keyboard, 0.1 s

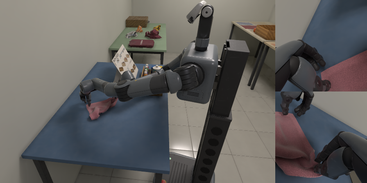R -173 739 1143, -5 100 3, -82 -6 56, 0, tips 17 38 124, 24 55 126, 6 52 124, -14 42 56. L -363 759 1089, 0 100 1, 52 1 -85, 33, tips 17 -22 123, 26 -71 124, 6 -72 124, -13 -40 67. Base. Camera 789, 0 52 85, 100 1 0

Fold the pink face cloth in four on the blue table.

L> f2 w1 e1
